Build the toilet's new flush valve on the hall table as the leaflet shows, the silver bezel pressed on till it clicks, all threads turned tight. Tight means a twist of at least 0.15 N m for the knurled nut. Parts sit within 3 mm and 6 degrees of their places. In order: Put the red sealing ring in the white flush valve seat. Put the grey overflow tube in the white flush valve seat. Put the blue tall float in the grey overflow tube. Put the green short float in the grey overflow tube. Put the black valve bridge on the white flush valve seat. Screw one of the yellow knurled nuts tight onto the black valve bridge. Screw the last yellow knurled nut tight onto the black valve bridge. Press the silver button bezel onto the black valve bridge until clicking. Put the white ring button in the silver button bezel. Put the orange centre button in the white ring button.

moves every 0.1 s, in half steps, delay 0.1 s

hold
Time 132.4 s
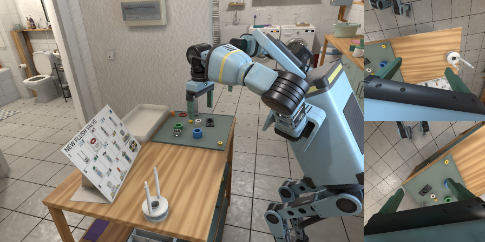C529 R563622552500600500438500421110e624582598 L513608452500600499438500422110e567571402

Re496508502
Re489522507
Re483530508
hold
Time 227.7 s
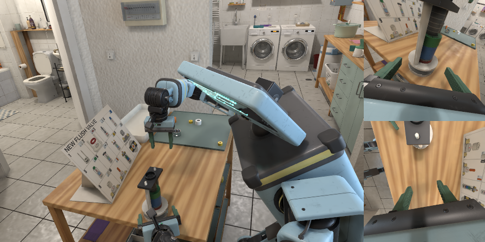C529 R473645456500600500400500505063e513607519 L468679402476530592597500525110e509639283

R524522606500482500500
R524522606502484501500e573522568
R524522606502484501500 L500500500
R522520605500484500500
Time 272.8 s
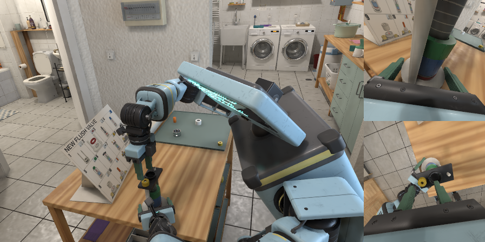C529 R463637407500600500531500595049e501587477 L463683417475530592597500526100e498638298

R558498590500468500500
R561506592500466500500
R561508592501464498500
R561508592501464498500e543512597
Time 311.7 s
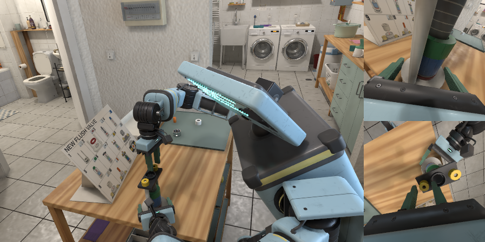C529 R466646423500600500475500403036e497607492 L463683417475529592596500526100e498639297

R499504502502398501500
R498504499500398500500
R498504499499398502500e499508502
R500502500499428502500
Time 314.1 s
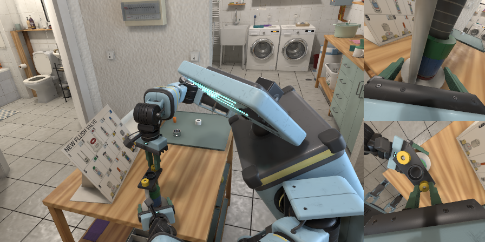C529 R466647423499600500432499573023e500597492 L463683417475529592597500526100e498639297

R498500499498612499500e509476496
R500500500498612499500
R500500500498606499500
R498500499498578499500
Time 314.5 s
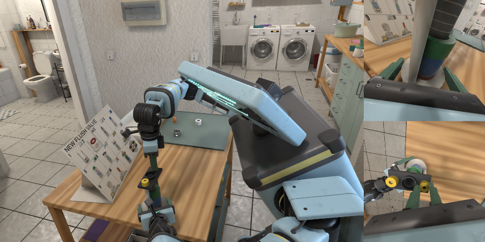C529 R466647423500600500509500600023e502592491 L463683417475529592596500526100e498639297

R498500499498552499500
R498500499498540499500
R500500500500536500500
R500500500500536500500
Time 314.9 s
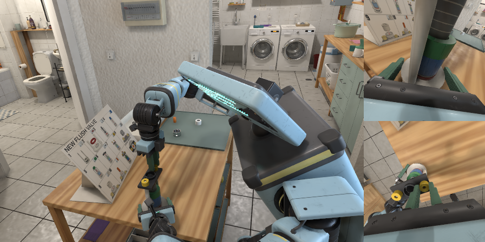C529 R466647423500600500548500588023e503591491 L463683417475529592596500526100e498639297

R498500499500538500500e505488496
R498500499500548500500
R498500499500556500500
R500500500500546500500
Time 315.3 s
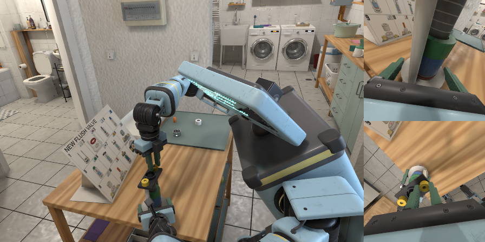C529 R466647423500600500573500568023e504588490 L463683417475529592597500526100e498639297

R498500499500482500500 L500500500500500500500
hold
hold
hold
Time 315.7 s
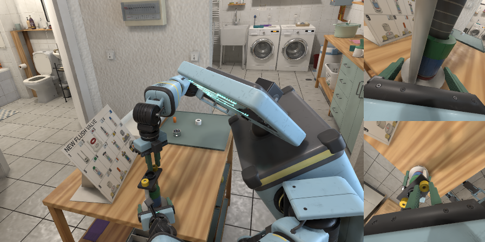C529 R466647423500600500572500569023e503589490 L463683417474529592596500527100e498639297

R500500500500500500500
R500500500500506500500
R500500500500520500500
R500500500500532500500
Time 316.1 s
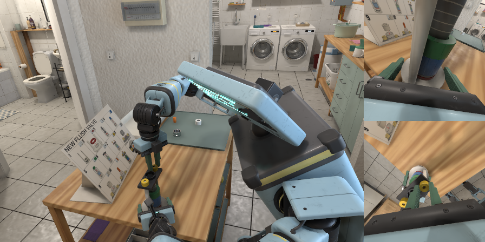C529 R466647423500600500574500567023e504589490 L463683417475529592597500526100e498639297

R500500500500538500500
R499500502500532500500
R499500502500518500500
hold
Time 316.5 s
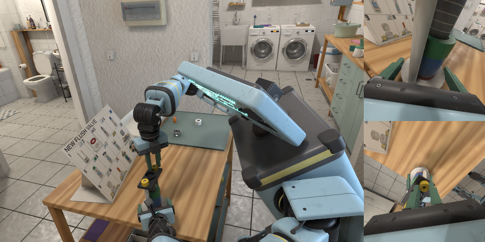C529 R466647423500600500587500549023e504588490 L463683417475529592597500526100e498640297

hold
R500500500500504500540
R500500500500504500540
R500500500500502500540
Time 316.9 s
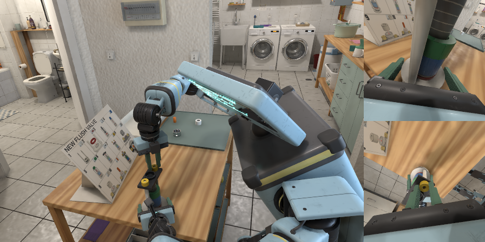C529 R466647423500600500588500547035e504588490 L463683417475529592597500526100e498639297

R500500500500500500529
hold
hold
R500494500
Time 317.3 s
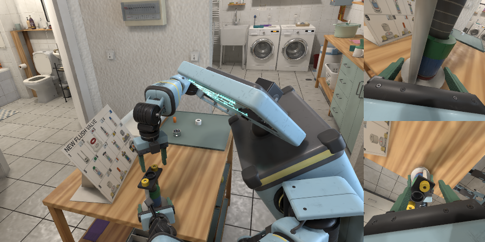C529 R466647423500600500588500547071e504587490 L463683417475529592597500526100e498639297

R500480500500498500500
R502464504500496500500
R504454517500494500500
R504462540500490500500e512502533
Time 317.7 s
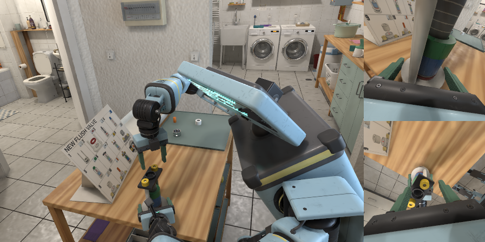C529 R466641424500600500587500549071e506585491 L463683417475529592597500526100e498639297

R508486571500484500500e515520563
R511512596500478500500
R513522604500476500500
R512528606501476498500
